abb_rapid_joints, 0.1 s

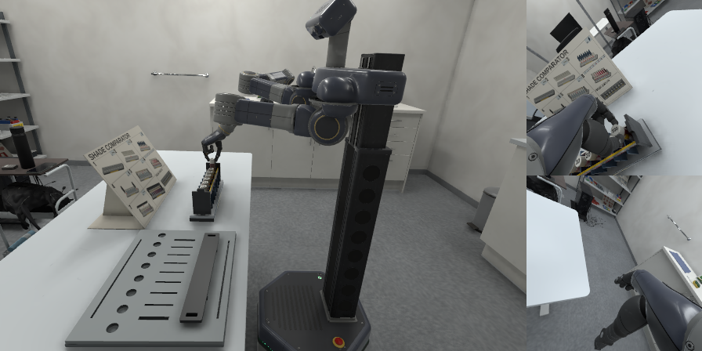R joints 39 102 86 87 -64 -92 -85, 222 -672 266, 0 0 -100, 77 -64 0, 96, tips 15 -12 123, 21 106 124, 4 106 125, -13 107 122, -28 104 102. L joints -23 92 -103 65 59 -79 95, 474 -204 143, 0 -1 -100, -100 0 0, 8, tips 15 -30 124, 15 -62 125, 6 -45 62, -10 -43 56, -22 -41 51. Torso joints 527. Base. Camera 288 955 550, -3 -92 -38, -100 2 4
T_ROB_R: MoveAbsJ [39.5,101.5,86.2,87.1,-64.0,-91.8,-85.3], vmax, fine, tool0;
T_ROB_R: g_MoveTo 96.0;
T_ROB_R: Set_thumb [15.0,-12.0,123.1];
T_ROB_R: Set_index [21.1,105.7,124.2];
T_ROB_R: Set_middle [4.0,106.3,125.3];
T_ROB_R: Set_ring [-12.5,106.7,121.6];
T_ROB_R: Set_little [-28.1,104.4,102.2];
T_ROB_L: MoveAbsJ [-23.3,91.6,-102.9,64.7,59.4,-79.2,94.8], vmax, fine, tool0;
T_ROB_L: g_MoveTo 8.4;
T_ROB_L: Set_thumb [14.9,-29.7,124.0];
T_ROB_L: Set_index [15.4,-61.5,125.1];
T_ROB_L: Set_middle [6.4,-44.8,62.4];
T_ROB_L: Set_ring [-9.7,-42.8,55.9];
T_ROB_L: Set_little [-21.8,-41.5,50.9];
Set_torso [527.3];
Set_base [0.0,0.0,0.0];

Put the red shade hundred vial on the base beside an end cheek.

T_ROB_R: MoveAbsJ [39.5,101.5,86.2,87.2,-64.1,-91.9,-85.3], vmax, fine, tool0;
T_ROB_R: Set_thumb [14.9,-12.0,123.1];
T_ROB_L: MoveAbsJ [-23.7,90.4,-104.4,64.1,58.8,-77.7,95.9], vmax, fine, tool0;
T_ROB_L: g_MoveTo 0.0;
T_ROB_L: Set_thumb [15.9,-39.4,121.4];
T_ROB_L: Set_index [16.5,-52.4,122.2];
T_ROB_L: Set_ring [-9.8,-43.0,55.8];
T_ROB_L: Set_little [-21.3,-41.3,51.5];
Set_base [-0.1,0.1,0.0];
